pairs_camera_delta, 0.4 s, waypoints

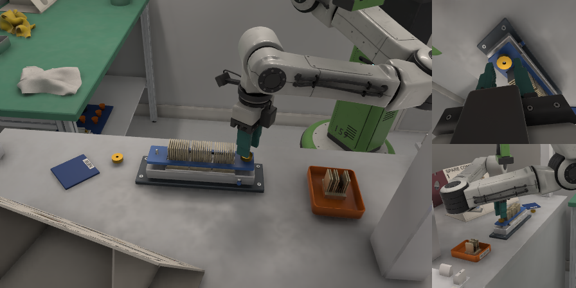R 71 4 778, -4 76 65, -55 52 -65, 33. Base. Camera 608, 4 -76 -65

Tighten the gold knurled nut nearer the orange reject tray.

position x=-1 y=+16 z=+14 rotation rx=+0.0 ry=-0.2 rz=+0.0 | base forward=+0 left=+0 turn_left=+0.0
